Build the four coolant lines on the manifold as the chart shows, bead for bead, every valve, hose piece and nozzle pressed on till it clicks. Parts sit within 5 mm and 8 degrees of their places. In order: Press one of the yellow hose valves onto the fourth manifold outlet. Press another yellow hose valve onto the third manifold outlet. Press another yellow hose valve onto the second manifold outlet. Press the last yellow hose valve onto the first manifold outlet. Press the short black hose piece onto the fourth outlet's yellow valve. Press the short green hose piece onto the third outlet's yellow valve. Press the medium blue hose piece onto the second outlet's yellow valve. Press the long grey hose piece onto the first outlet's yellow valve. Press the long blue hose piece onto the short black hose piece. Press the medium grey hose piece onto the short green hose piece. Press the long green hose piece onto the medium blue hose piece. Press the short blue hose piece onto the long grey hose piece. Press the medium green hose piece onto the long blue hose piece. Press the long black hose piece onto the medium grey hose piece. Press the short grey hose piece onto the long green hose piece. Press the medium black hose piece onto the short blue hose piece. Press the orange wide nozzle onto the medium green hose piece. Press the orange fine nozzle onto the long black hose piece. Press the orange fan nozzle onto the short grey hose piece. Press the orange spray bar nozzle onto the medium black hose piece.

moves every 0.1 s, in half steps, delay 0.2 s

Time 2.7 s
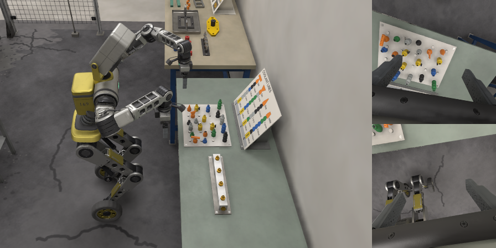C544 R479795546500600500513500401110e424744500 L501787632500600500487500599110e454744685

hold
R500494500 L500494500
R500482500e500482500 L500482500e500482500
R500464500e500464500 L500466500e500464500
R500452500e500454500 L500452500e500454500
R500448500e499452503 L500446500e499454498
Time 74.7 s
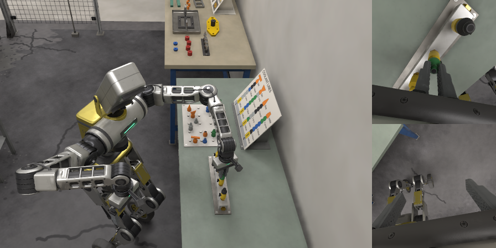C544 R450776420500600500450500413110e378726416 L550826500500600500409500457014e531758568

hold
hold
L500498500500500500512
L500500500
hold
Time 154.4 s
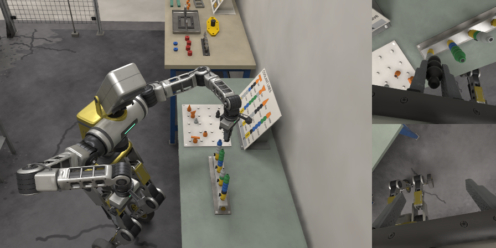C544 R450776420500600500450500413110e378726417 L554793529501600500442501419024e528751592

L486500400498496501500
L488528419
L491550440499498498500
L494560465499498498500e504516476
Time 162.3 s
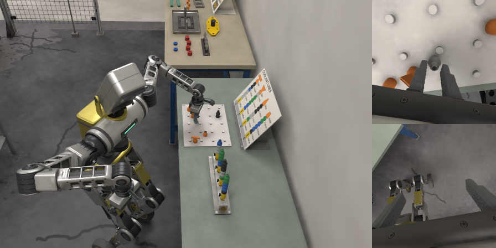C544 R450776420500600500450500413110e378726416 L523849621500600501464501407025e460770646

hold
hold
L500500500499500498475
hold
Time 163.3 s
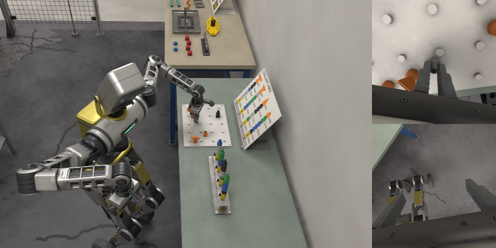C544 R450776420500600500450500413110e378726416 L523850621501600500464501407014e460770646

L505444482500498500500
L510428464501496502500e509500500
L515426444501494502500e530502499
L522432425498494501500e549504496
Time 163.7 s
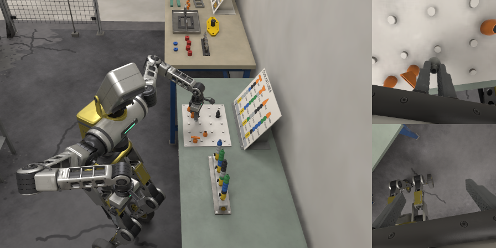C544 R450776420500600500450500413110e378726416 L523841618501600500465501406014e459769646

L523440414498494501500
L525446408
L526452406500496500500
L528454405500494500500
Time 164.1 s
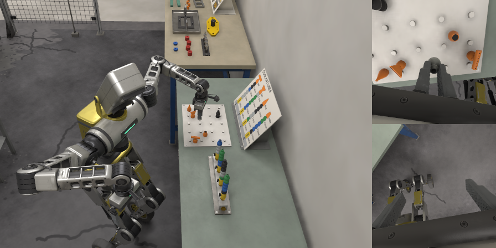C544 R450776420500600500450500413110e378726416 L528827602500600500469500405014e472769645

L526454406500494500500
L526454406498494501500
L528454405498494501500
L528456405500494500500
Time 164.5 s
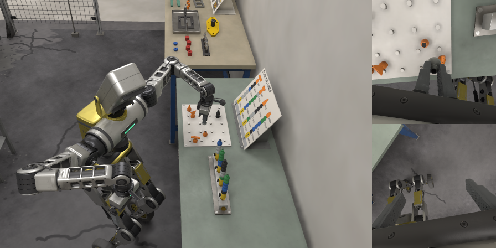C544 R450776420500600500450500413110e378726416 L533817581501600501473501404014e492766638

L526456406500496500500
L526454406500496500500
L526454406500494500500e570466424
L528456405499494498500e561460422
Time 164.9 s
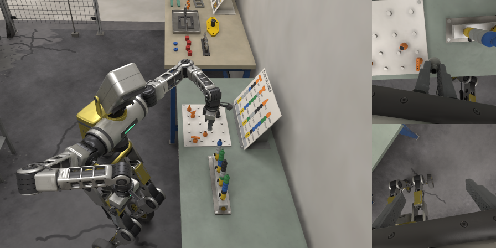C544 R450776420500600500450500413110e378726416 L538807561500600501476501403014e511761623

L526456406499494498500e554464417
L526458406
L526466410498496501500
L523474418498496501500
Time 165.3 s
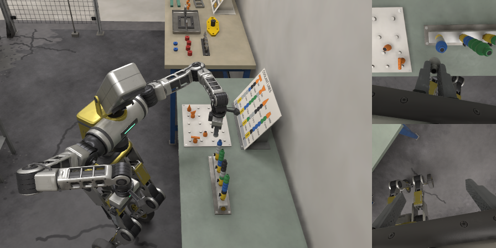C544 R450776420500600500450500413110e378726417 L544797540500600501481501402014e523753605

L519490433499496498500
L514504449499496498500
L508514470
L503514488
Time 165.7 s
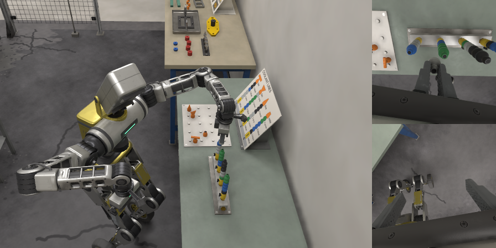C544 R450776420500600500450500413110e378726417 L548793525500600501483501401014e527751593

L501508497
L500504500
hold
hold
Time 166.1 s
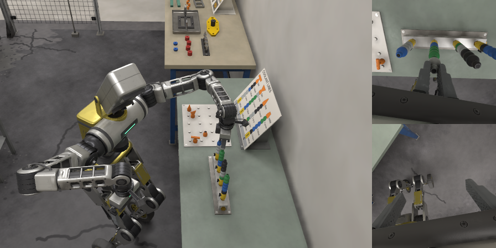C544 R450776420500600500450500413110e378726417 L549795521500600500484500401014e528751589

L500512500
L500522500
L501524502
L501520502
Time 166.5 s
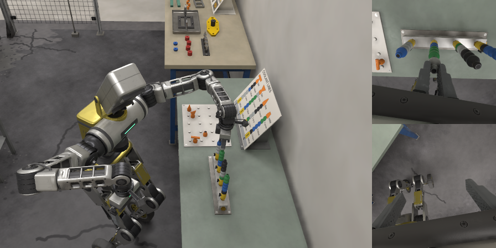C544 R450776420500600500450500413110e378726417 L549797521500600500484500401014e528752589

L500520500
L501522502501500502500
L502528504
L502532504504500503500
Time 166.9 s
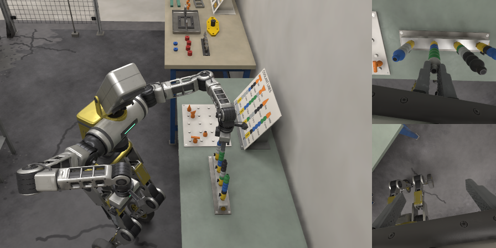C544 R450776420500600500450500413110e378726417 L549800521501600500484500401014e529753590

hold
hold
hold
L499516503501500502500
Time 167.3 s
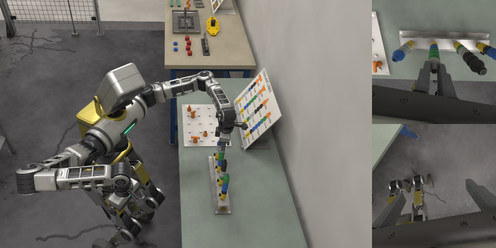C544 R450776420500600500450500413110e378726416 L549800521500600500484500401014e529754589

L498504501500500500500
L498500501
L498498501
hold
hold
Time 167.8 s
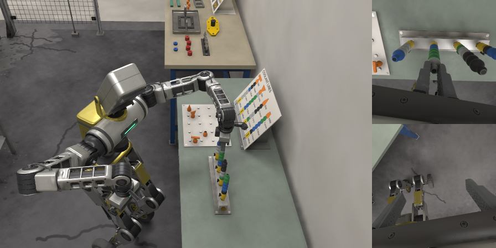C544 R450776420500600500450500413110e378726417 L549800521501600500484500401014e529754590

L500498500501500502512
L500500500
hold
hold
hold
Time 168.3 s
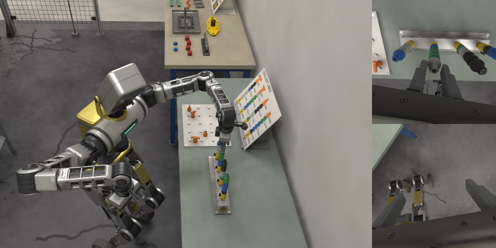C544 R450776420500600500450500413110e378726417 L549800521500600500484500401026e529753590

hold
L500486500
L499472503
L501462511500498500500
L502464528500496500500
L504484556500494500500
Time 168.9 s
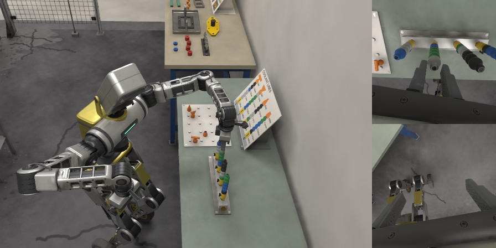C544 R450776420500600500450500413110e378726417 L549796522500600500484500401026e528752590

L503506581500494500500
L504522598500492500500
L506530601500492500510e461518585
L506534601500492500500
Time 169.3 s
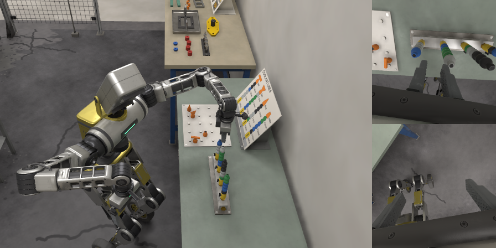C544 R450776420500600500450500413110e378726417 L550794535500600500489500401026e524754603

L504536602500492500500
L505540604502492499500
L504538602503492501500
L506538601501490502500
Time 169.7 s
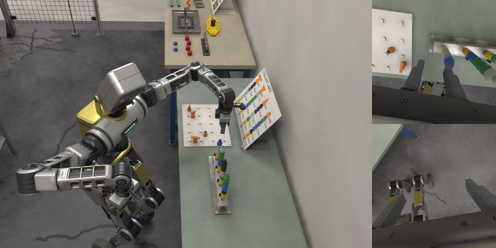C544 R450776420500600500450500413110e378726416 L551801554500600500494500400036e516757617

L506538601500490500500
L504538602500492500500
L504538602502492499500
L506538601502492499500
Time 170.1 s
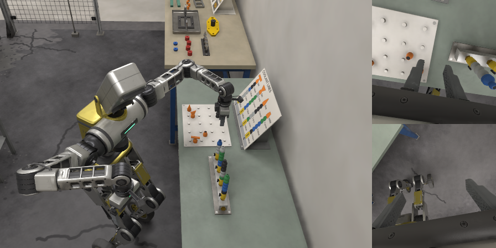C544 R450776420500600500450500413110e378726416 L553810579500600500502500400036e501764632

L506536601500492500500
L506536601500490500500
L506538601502490499500e461512516
L506540601502492499500e467512514
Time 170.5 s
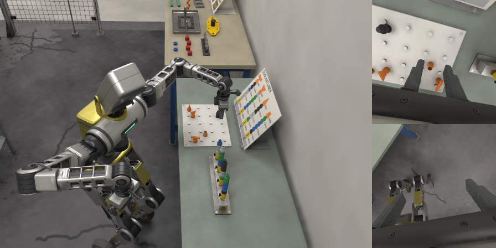C544 R450776420500600500450500413110e378726416 L554818601500600500508500400036e491766638

L504542598500492500500e474510510
L505544589500492500500
L503546576500492500500
L502544559502494499500
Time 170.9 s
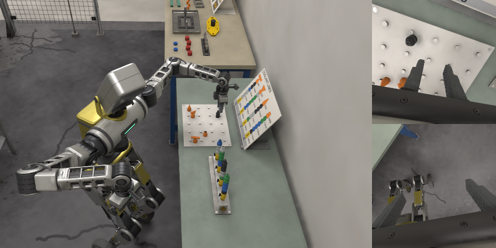C544 R450776420500600500450500413110e378726417 L555826620500600500514500401036e486767640

L502540541502496499500
L501530521
L502520508500498500500
hold
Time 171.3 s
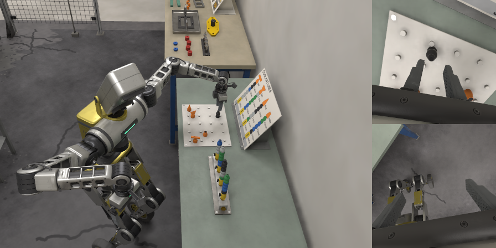C544 R450776420500600500450500413110e378726416 L556836634500600500518500402036e486767641

hold
hold
hold
L500516500
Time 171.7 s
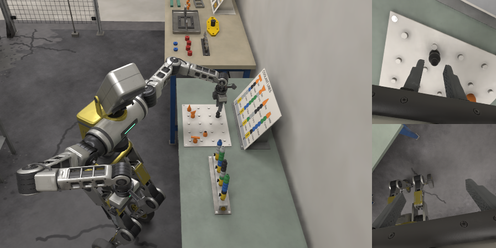C544 R450776420500600500450500413110e378726416 L556838634500600500519500402036e486767640

L500534500
L502548499
L502552499
L500546500
